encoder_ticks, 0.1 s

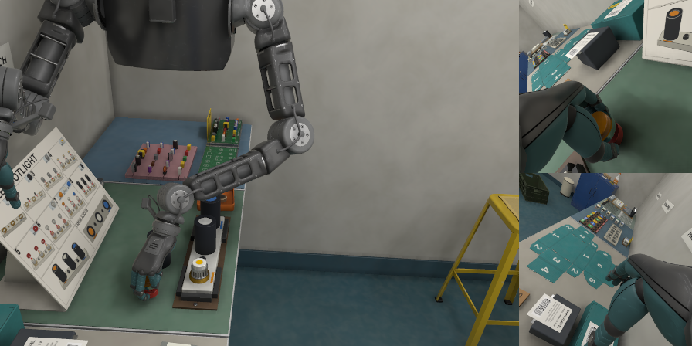R joints 45 12 -24 85 14 -88 22, 679 -162 1163, 0 0 -100, 100 0 0, 96, tips 15 -12 123, 21 106 124, 4 106 125, -13 107 122. L joints 21 21 -61 88 4 -52 44, 473 18 843, 0 -1 -100, -94 35 0, 34, tips 16 -21 124, 24 -70 125, 7 -69 125, -10 -42 56. Torso joints 529. Base. Camera 1300 267 1626, -88 0 -48, -3 100 5
2562,2184,1773,3013,2210,1052,2302,96,15,-12,123,21,106,124,4,106,125,-13,107,122,2290,2286,1355,3046,2094,1457,2552,34,16,-21,124,24,-70,125,7,-69,125,-10,-42,56,529,0,0,2048

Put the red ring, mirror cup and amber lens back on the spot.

2563,2183,1773,3012,2210,1052,2302,96,15,-12,123,21,106,124,4,106,125,-13,107,122,2303,2305,1353,3094,2113,1419,2553,19,16,-36,121,23,-62,123,6,-62,123,-10,-43,55,529,0,0,2048
